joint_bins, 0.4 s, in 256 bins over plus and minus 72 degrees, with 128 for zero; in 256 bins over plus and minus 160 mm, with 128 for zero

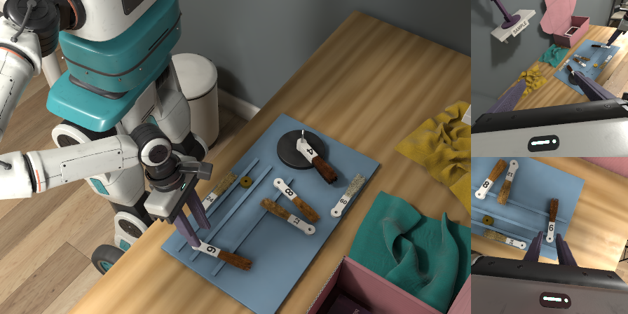R joints 69 74 -91 128 -123 67 58, 400 -300 69, 30 2 -95, 5 -100 0, 34. L joints 31 56 14 131 -91 92 -9, 437 252 387, 62 -51 -60, -73 -65 -21, 128. Torso joints 385. Camera 728 -759 1041, -29 54 -79, 89 46 0

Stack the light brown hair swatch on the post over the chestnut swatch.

127 129 127 127 127 126 127 67 128 128 128 128 128 128 128 255 128
